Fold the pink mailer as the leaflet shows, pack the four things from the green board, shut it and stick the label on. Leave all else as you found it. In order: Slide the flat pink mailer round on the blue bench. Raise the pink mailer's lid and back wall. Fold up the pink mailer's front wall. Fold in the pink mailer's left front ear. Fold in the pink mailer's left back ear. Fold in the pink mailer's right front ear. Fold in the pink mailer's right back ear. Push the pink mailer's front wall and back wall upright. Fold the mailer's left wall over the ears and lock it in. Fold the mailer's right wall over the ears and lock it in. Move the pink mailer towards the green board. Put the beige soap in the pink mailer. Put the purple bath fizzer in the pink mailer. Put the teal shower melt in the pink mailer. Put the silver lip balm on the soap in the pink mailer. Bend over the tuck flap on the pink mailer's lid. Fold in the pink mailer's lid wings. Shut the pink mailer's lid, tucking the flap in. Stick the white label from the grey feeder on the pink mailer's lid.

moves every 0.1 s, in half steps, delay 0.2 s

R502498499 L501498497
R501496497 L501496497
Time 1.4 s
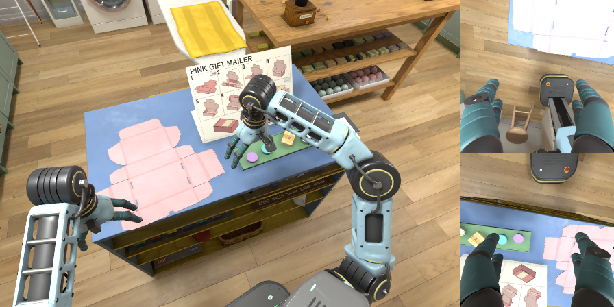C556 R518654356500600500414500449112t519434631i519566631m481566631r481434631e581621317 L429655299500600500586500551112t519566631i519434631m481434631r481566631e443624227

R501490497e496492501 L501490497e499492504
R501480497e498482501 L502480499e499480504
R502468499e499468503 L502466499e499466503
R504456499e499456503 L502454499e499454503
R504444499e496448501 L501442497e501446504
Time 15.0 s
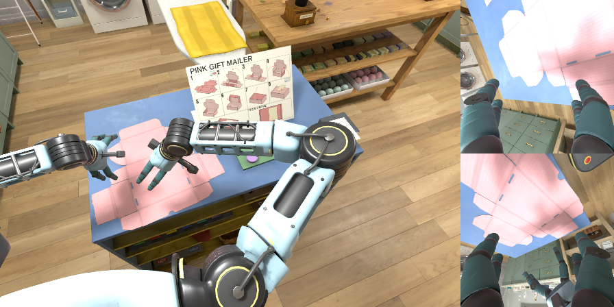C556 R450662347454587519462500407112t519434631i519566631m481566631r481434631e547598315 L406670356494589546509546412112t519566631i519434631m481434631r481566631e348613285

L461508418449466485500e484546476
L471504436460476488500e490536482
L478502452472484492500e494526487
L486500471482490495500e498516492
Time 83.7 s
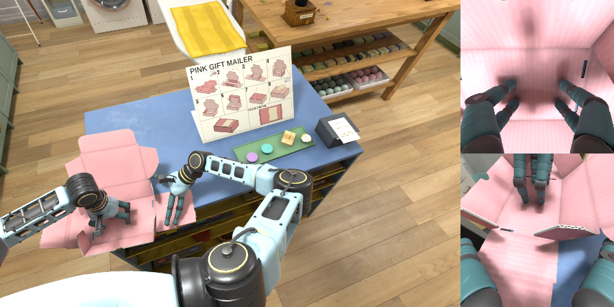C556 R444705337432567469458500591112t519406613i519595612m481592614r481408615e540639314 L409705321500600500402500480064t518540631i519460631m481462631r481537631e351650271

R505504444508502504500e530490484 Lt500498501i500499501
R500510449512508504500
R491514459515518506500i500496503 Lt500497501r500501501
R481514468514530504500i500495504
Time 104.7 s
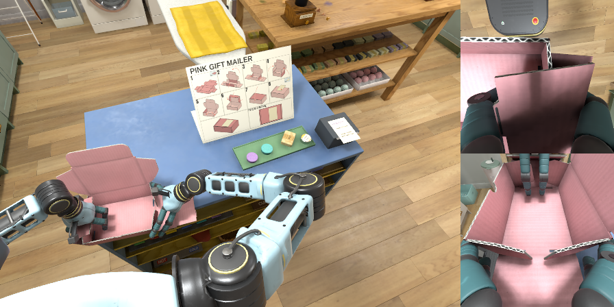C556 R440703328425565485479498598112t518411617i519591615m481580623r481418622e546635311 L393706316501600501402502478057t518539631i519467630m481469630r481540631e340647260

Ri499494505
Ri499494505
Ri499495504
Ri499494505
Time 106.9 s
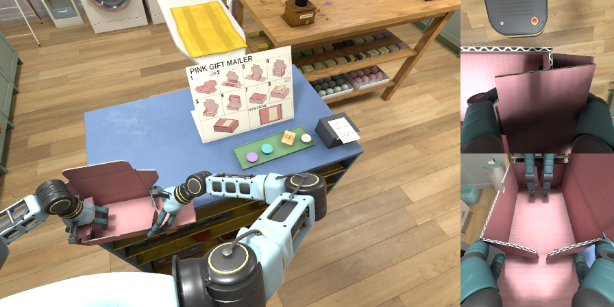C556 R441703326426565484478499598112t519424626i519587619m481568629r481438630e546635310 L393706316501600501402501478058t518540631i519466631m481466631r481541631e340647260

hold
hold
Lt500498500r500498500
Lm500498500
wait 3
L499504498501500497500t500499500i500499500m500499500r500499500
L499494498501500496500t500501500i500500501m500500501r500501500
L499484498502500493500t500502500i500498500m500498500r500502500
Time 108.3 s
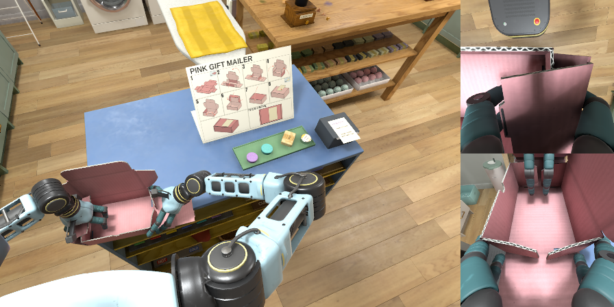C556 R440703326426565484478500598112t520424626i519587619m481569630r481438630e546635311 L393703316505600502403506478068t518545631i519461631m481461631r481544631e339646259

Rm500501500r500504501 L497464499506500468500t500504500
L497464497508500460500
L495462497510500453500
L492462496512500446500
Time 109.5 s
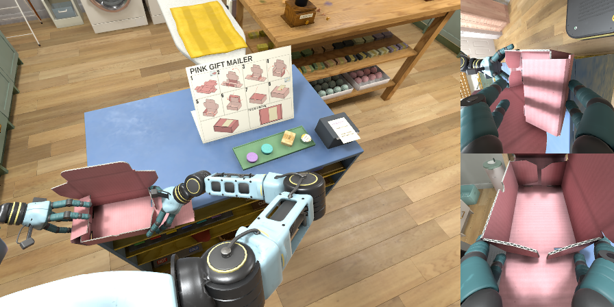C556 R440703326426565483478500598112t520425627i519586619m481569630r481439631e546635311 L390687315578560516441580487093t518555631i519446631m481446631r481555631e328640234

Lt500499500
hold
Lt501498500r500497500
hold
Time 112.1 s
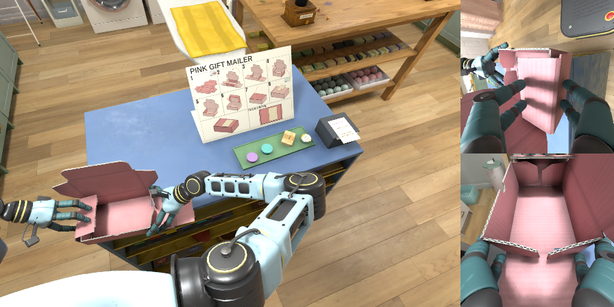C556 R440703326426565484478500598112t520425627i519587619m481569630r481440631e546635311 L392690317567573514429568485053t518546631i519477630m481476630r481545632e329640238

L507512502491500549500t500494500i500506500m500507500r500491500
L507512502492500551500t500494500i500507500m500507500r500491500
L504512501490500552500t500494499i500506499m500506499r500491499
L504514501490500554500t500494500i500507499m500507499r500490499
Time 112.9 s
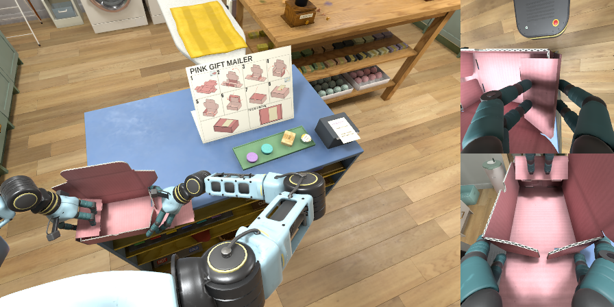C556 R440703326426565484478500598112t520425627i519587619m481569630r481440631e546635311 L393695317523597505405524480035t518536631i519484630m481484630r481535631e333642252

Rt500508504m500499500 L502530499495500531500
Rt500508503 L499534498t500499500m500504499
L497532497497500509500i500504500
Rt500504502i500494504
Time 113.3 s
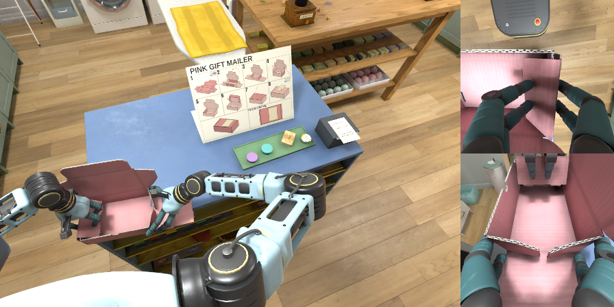C556 R440703325426565483478500598112t520430630i519587619m481569630r481441631e546635311 L394697317502600502402502480030t518534631i519487628m481487628r481534631e339644262

Li500502501
hold
hold
L490518495499500498500
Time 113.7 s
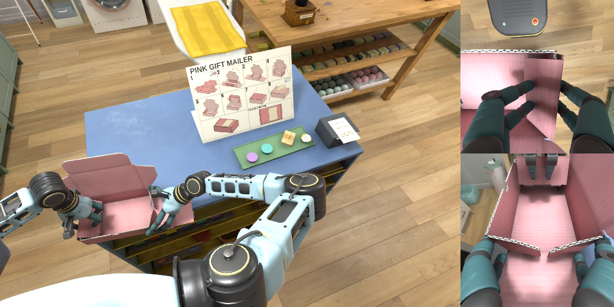C556 R440703325426565483478500598112t520430630i519587619m481568630r481441631e546635311 L394697317501600501402501480030t518534631i519488627m481488628r481534630e340644263

L488508496500500494500
L485500494501500489500
L485494494502500487500
L485492494505500475500
L487490494508500466500
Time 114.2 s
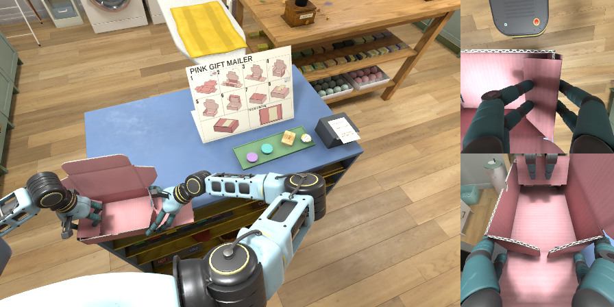C556 R440703326426565483478500598112t520430630i519587619m481568630r481441631e546636311 L394697317503600501402504480031t518533631i519487628m481486629r481533630e338644261

L487488494509500457500i500505499
L487488494510500453500
L487488494511500450500
L488490496511500450500t500496499i500510498m500509498r500493499
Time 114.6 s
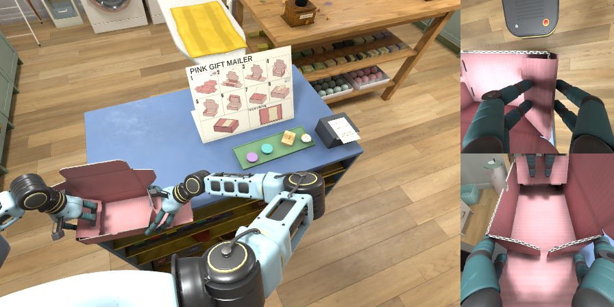C556 R440703326426565483478500597112t520431630i519586619m481568630r481441631e546635311 L392696317521598505404522480032t518533631i519485630m481485630r481532630e333642252

L488492496511500450500
L489492497511500450500
L489492497511500450500
L489492497510500455500t500497500r500493499
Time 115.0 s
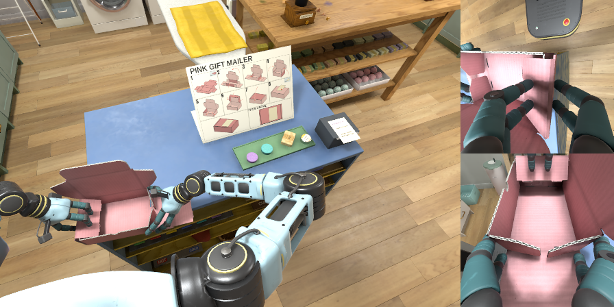C556 R440703326426565483478500597112t520431630i519586619m481568630r481441631e546635311 L391694316542590509412543481029t518532630i519487630m481487630r481531630e330641245

L491494499508500466500i500505498
Li500504498m500504499
L500498500503500491500
hold
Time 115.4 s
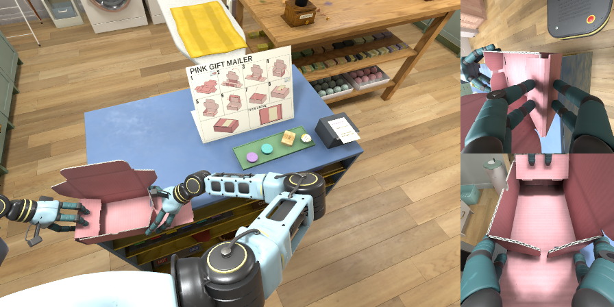C556 R440703326426565483478500598112t520431630i519586619m481568630r481441631e546635311 L390693316564576513426565484025t518531630i519490630m481490630r481531630e328640238

hold
hold
Ri500504497m500501500
Ri500506496m500502500 Lr500494500
Ri500506495 Lt500498500i500503499r500495500
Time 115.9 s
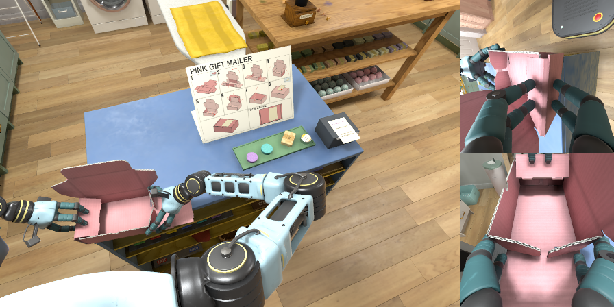C556 R440703326426565483478500598112t520431630i519586619m481568630r481441631e546635311 L389693316565574514427567485025t518531630i519490630m481490630r481531630e328640237

Ri500504497r500502500 Lm500503499
Ri500499500 Li500502499m500502499r500496500
Ri500496503m500499500r500502500 Lt500499500
Rm500500499r500501500
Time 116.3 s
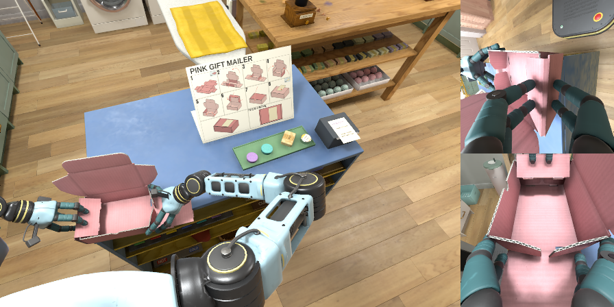C556 R440703326426565483478500597112t520432631i519592614m481570630r481442631e546635311 L389693316565574514427567485026t518531631i519490630m481490630r481531631e328640237

Ri500498501m500499500 Lr500495499
Ri500498501m500498500 L501498497t500497500i500503499m500503498r500493499
Ri500498501 Li500504499m500504498
Li500504498r500492499
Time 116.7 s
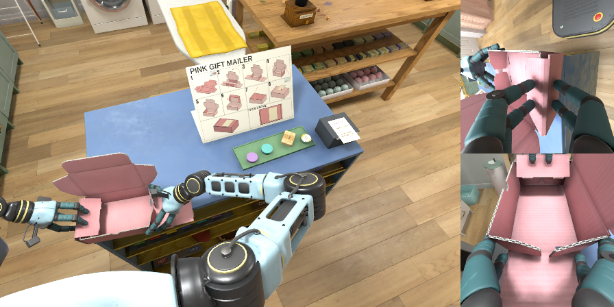C556 R440703326426565483478500598112t520432631i519590616m481570630r481442631e546635311 L389693316565574514427567485026t518532631i519489630m481489630r481532631e328640237

Rm500500501
Ri500501499m500501500 Lr500494499
Ri500502498 Li500503499m500503499
Lt500498499m500502499r500495499
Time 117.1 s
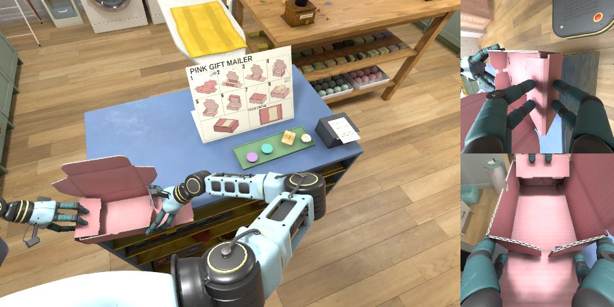C556 R440703326426565483478500598112t520432631i519589617m481569630r481442631e546635311 L389693316565574514427567485026t518531631i519489630m481490630r481531631e328640237

L509498501i500502499
L514496504t500499500
L516496503t500497500i500504498m500504498r500492499
hold
hold
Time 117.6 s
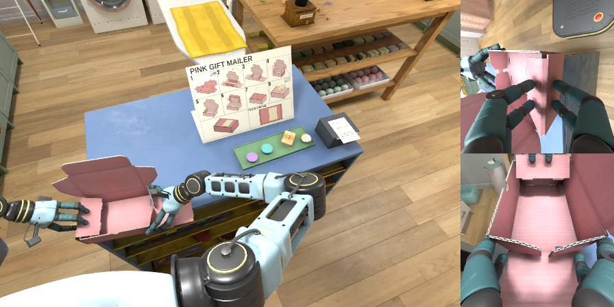C556 R440703326426565483478500598112t520432631i519589617m481569630r481442631e546635311 L391692317565574514427567485026t518531631i519489630m481489630r481531630e329640238

L504498499r500493499
hold
hold
L499498498504500486500
L495498497506500473500
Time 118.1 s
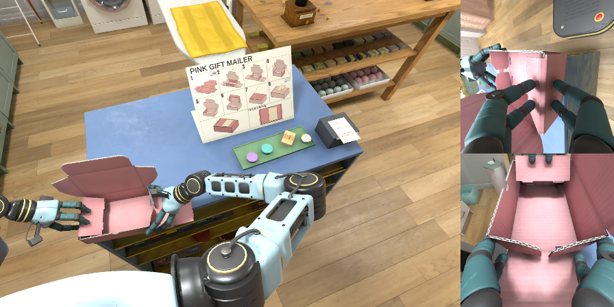C556 R440703326426565483478500598112t520432631i519589617m481569630r481442631e547635311 L391692317565574514427567485025t518531631i519490630m481490629r481531630e329640238

L491498497508500460500
L488500496510500455500e506514479
L488500496512500452500m500503499
L489500497512500454500
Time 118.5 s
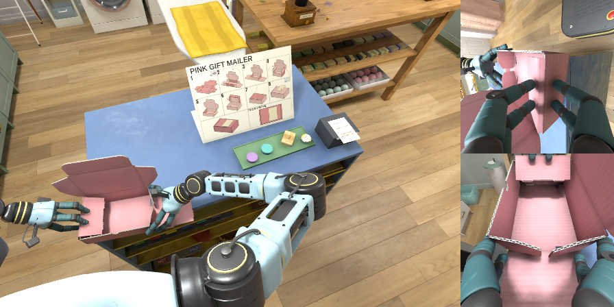C556 R440703326426565483478500598112t520432631i519589617m481569630r481443631e547635311 L390692317576563516439578487025t518531631i519490630m481490629r481531630e329642235

L493504498509500463500
L497508497506500475500
L501514497
L504516499
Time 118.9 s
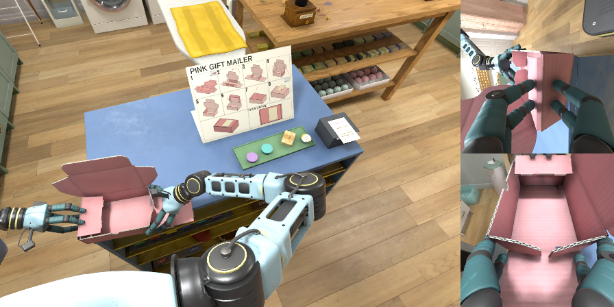C556 R440703326426565484478500598112t520432631i519589617m481569630r481443631e547635311 L388692316587547518454588491026t518531631i519489630m481489630r481531630e330644234

L504516499501500496500
L506512498500500500500t500499500i500506498m500506497r500495500
L510508499497500511500t500501500i500505498m500505498r500499500
L515506501494500527500t500503501i500504499m500504499r500502501
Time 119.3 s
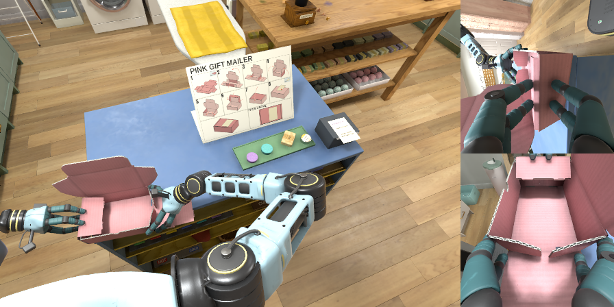C556 R441703326426565484478500598112t520432631i519589617m481569630r481443631e547635311 L388693316588543519458590492025t518528630i519487631m481487631r481527629e331646233

L520506502490502539500t500504501i500503499m500503499r500503501
L520506502490500545500t500505501i500502499m500502499r500504501
L517508501489500550500m500501500
L517512501490500552500i500501500r500505502
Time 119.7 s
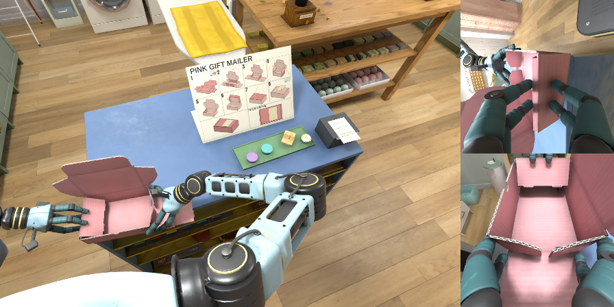C556 R441703326426565484478500598112t520432631i519589617m481569630r481443631e546635311 L390694317579558517443581488026t518529630i519487630m481487630r481527629e330643235

L517516501488500561500t500501500i500502500m500502500r500503501
L519518500484500568500t500493500i500485501m500485500r500498502
L520522502484500579500i500483501m500483500
L522524503482500586500i500482500m500484500r500499503
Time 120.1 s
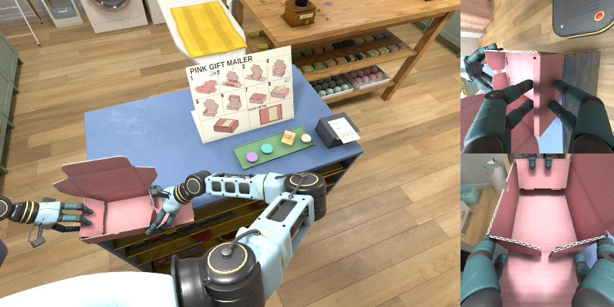C556 R441703326426565484478500598112t520432631i519589617m481569630r481443631e546635311 L391696317558580512421560484029t518531631i519486630m481486631r481525629e329641240

L522528503481500590500i500487499m500495500
L523528505483498588500i500495500m500501500r500502504
L518524505488498565500i500503500r500503504
Li500506500
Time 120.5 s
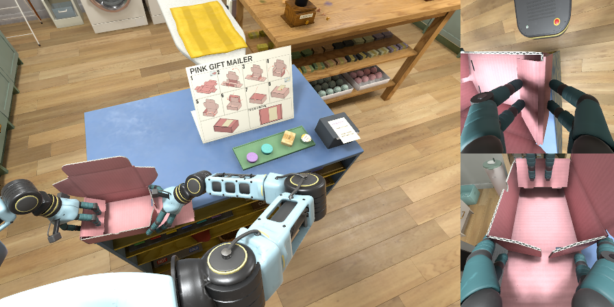C556 R441703326426565484478500598112t520432631i519589617m481569630r481443631e547635310 L393699317517598504404517480041t518525631i519468630m481473631r481524630e335644256

L504508501497500518500m500501501
Le506496513
Lt500497500i500502500r500497500
hold
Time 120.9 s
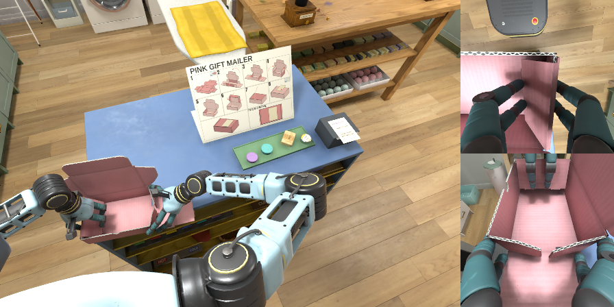C556 R441703326426565484478500598112t520432631i519589617m481569630r481443631e547635311 L394700317500600501402500479038t518527631i519473631m481476631r481528633e340645262

L500506500499500498500t500496501r500496499
Lt500496500
Lt500495500m500498500r500495498
Lt500498499i500505500m500500501r500494498
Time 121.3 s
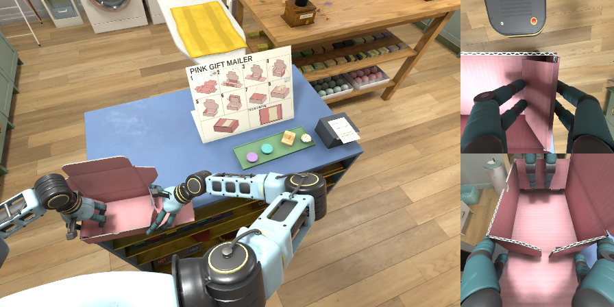C556 R441703326426565484478500598112t520432631i519589617m481569630r481443631e547635310 L394700317499600501402499479036t519527632i519475631m481476631r481527633e340644263

L499506498t500499500i500511501m500501500r500496499
L497506499r500497499
L495504497t500494499i500505499m500508498r500490498
L495504497t500482494i500519491m500525490r500472489
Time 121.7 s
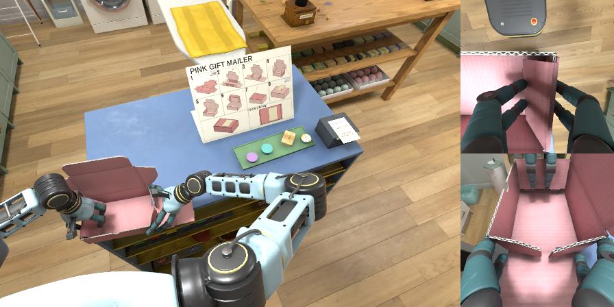C556 R441703326426565484478500598112t520432631i519589617m481569630r481443631e547635310 L394701317500600500402500479031t519527631i519480632m481477631r481527632e340644263

L492504496t500473489i500532481m500537480r500459479
Lt500473487i500535477m500535478r500458475
Ri500501499 L501500497t500476489i500526484m500526484r500462477
L501498497i500522486
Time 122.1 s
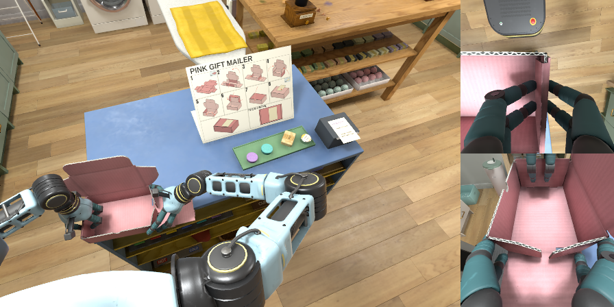C556 R441703326426565484478500598112t519431630i519590616m481569630r481443631e547635310 L392701317499600500402499479004t519515627i519495625m481495625r481515628e339644262

hold
L499498498
L499498496
L497498497
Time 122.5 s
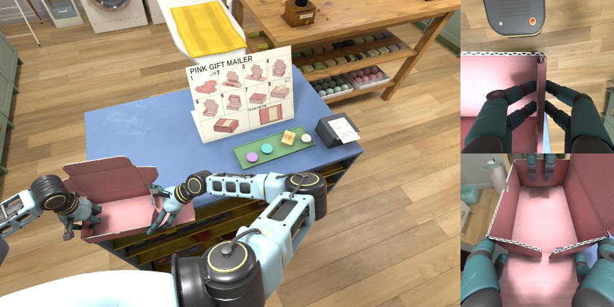C556 R441703326426565484478500598112t519431631i519590616m481570630r481443631e547635310 L391702317499600500402500479003t519513627i519494626m481495626r481513628e339644262

L497500497
L497502497
L497506499
L497512499
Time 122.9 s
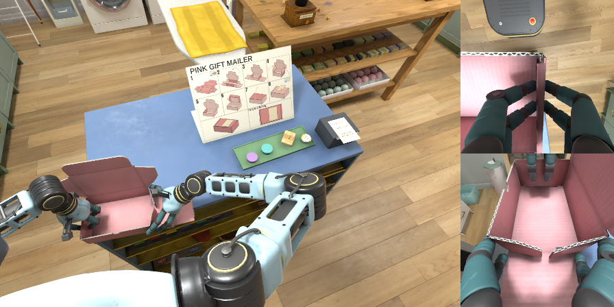C556 R441703326426565483478500598112t520432631i519590616m481570630r481443631e547635310 L391702317500600500402500479003t519513627i519494626m481494626r481513629e338644261

L497518499
L497522499
hold
Ri500499500 Li500526482m500527481
